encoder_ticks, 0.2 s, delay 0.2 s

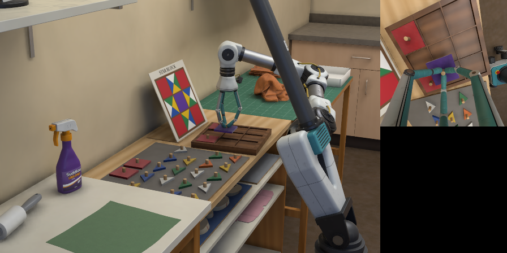R joints 156 75 -111 98 -77 107 70, 553 -406 841, 0 1 -100, -68 73 1, 7, tips 0 -11 198, 7 4 198, -9 6 198. Torso joints 71. Base. Camera -256 1702 1590, 40 -86 -32, -91 -42 0
3822,2905,789,3165,1167,3264,2846,7,0,-11,198,7,4,198,-9,6,198,71,0,0,2048

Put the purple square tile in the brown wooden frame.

3806,2978,795,3176,1115,3269,2774,0,0,1,194,-7,-4,192,6,-4,192,71,0,0,2048
